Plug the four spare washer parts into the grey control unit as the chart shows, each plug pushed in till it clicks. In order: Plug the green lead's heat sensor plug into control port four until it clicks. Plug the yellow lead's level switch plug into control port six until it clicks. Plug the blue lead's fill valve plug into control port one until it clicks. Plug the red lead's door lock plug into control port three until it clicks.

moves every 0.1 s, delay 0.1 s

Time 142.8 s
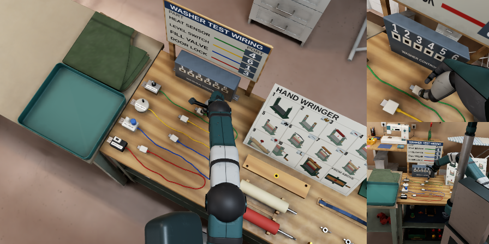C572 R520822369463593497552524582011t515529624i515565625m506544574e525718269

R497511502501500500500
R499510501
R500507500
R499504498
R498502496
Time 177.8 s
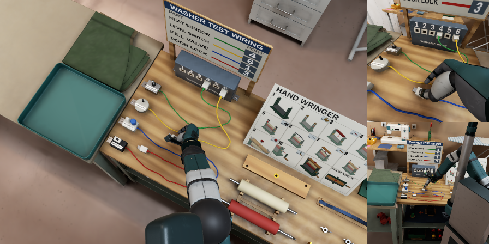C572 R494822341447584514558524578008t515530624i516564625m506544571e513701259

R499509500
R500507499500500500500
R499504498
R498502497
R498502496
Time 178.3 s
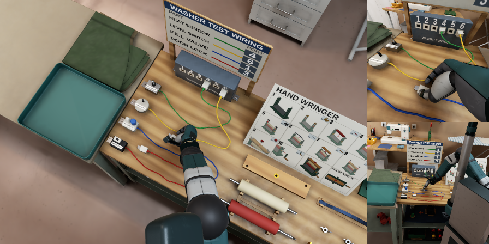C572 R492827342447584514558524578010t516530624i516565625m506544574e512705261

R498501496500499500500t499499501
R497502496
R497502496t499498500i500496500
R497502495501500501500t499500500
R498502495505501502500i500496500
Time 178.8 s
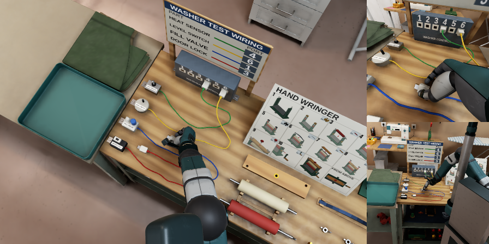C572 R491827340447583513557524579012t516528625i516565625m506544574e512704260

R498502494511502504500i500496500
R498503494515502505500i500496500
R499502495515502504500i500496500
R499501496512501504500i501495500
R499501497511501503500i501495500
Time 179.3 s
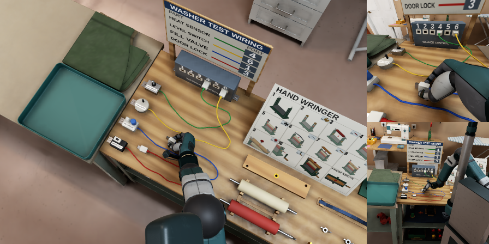C572 R490828337442576530558512581008t515528625i516559625m506544574e511706262

R499502497511500503500t500505499i500498499
R499502498512500502500t501506499i500498499m500500497
R500502498513499500500t501509499i500497499
R500501498514498499500t501507499i501496499m500500497
R500502498514499500500i501495499m500500497
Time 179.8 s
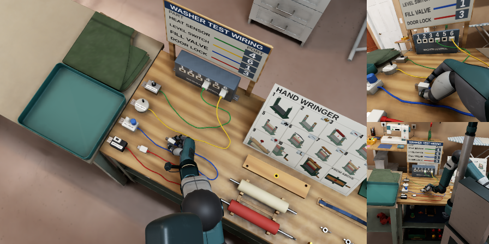C572 R490828337440565547557494582006t515530625i516558626m506544572e510714266

R500503498514500503500t500504499m500500497
R500502499513501505500
R500502499509501504500
hold
hold
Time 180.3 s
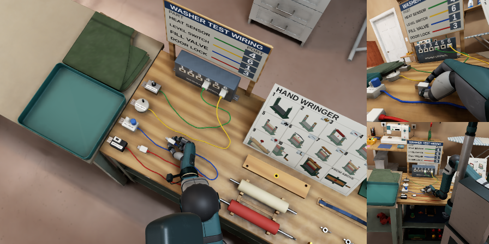C572 R489829336438551559558480579006t516530625i516558626m506544569e509723270

hold
Rt500508498i501490497
R500499502499501501500t500513496i502486494m500500498
R501491507494503506500t501515496i503484494m500500497
R502482514489505512500t501516495i503484494
R502477520485509518500t502517495m500500497
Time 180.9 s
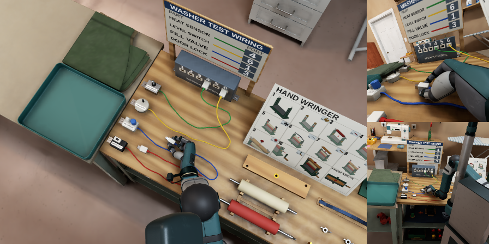C572 R489827338436550558560485578005t515530625i516556625m506544567e509721269

R502475525483512522500
R502479529484514525500
R501483530486515525500t504517495m500501498
R500486530487516525500
R499488530487517525500
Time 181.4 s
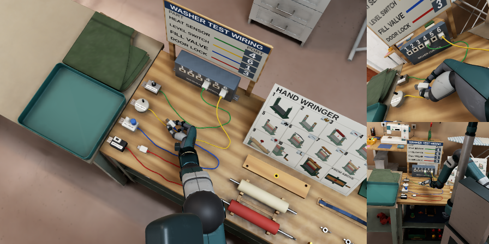C572 R490816352430538561572533561005t514530625i517556626m507544564e511709263

R499489531488518525500
R499491532489518524500
R499493532490519524500
R500495531491520525500
R501496531493520525500
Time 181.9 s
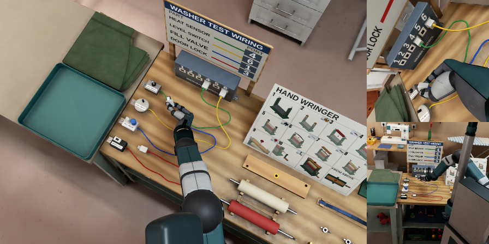C572 R489810369439521577560575527005t515530625i517556626m507545563e510711264

R503499532494521524500
R506503533495521525500
R508506532496521524500
R507507526497517519500
R506506518498512513500
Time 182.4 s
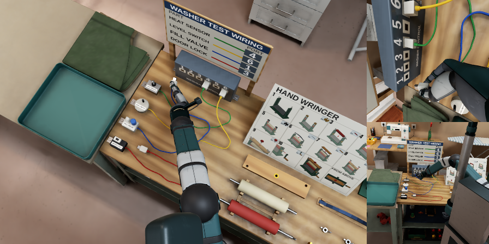C572 R491810387466507594524597501005t515530625i517556626m507545563e509722270

R504503508499506507500
hold
R500499500
R500499500500500500500t505517495i502486494
R500500500
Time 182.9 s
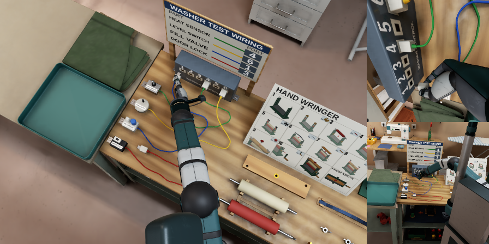C572 R493812392476506597512599497005t515530625i517556626m507545563e509727271

hold
Rt501517495
hold
hold
hold
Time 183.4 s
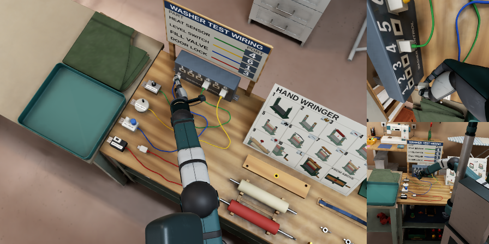C572 R493812392476506597512599497005t515531625i517556625m507545563e509728271

R504500503497501500500
R507500506495501499500
R506500506
R503500504
R502500503
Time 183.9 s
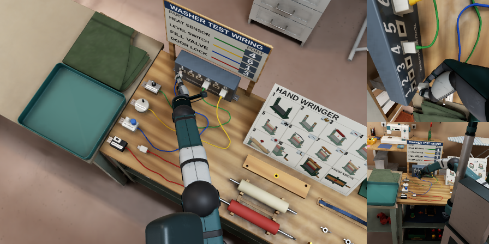C572 R495812394477510597513599492005t514531624i517556625m507545563e510729272

R502500503499501500500
R502499503
R502498502
R502498502
R502498503501500500500
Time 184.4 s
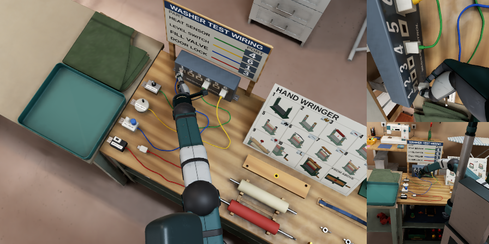C572 R496812396478511597513599491005t513531624i517556625m507545563e510731273

R501498503502500500500
R501498503
R502499504503500501500
R502500505
R502498505499500500500
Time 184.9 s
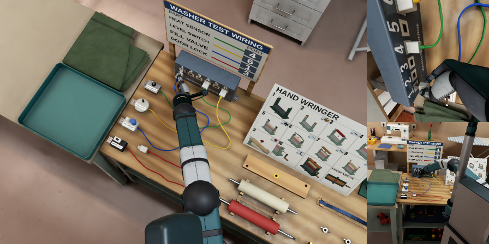C572 R496812396478509597512599494004t513532624i517557626m507545563e510732273

R501496506496500499500t505514496i502484494
R501496506499500500500
R503496505502501501500
R503497506
R502499506500500500500
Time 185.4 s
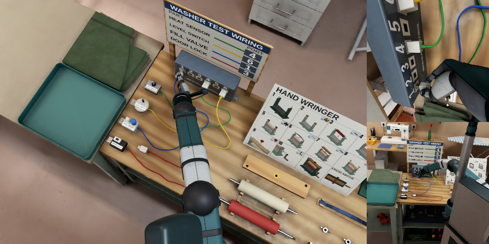C572 R496812397478511597512599492004t512532624i516558626m507545563e511732273

R502499506
hold
hold
hold
R503497504507500501500
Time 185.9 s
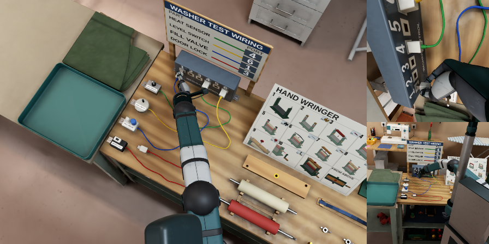C572 R496812397478511597513599491004t512532624i516558626m507545563e511732273

R503496503513500502500
R504495503512501502500
R504495503
R503496504501500500500
R502496504498500499500
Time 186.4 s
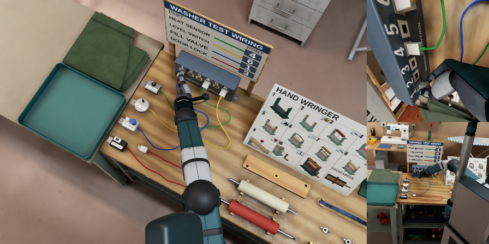C572 R497811397479499598511599504004t515532624i516558626m507545563e511732273

R501496505500500500500t501513496i503483494
R501495505503500501500
R502495505
R503495505501500500500
hold
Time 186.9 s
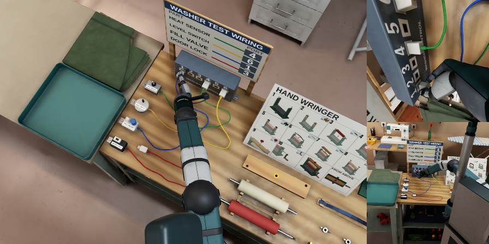C572 R497811398479499598511599503004t514532624i516558626m507545563e511733273

R503496504
hold
hold
R501497503t501510497i502486495
R499498501t501503499i501495499
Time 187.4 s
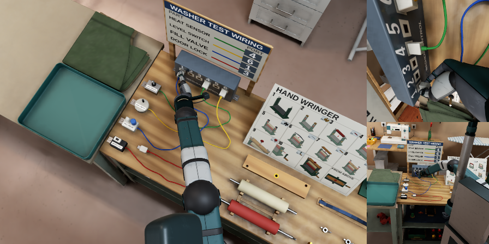C572 R497812398479500598511599503004t514532624i516558626m507545563e511733273

Rt500499500i500501500
R500498500500500500500t500497500i500503500
R498497495496499499500t500495500i500505500
R495498489492499498500
R494498485490499498500t500499500i499503500
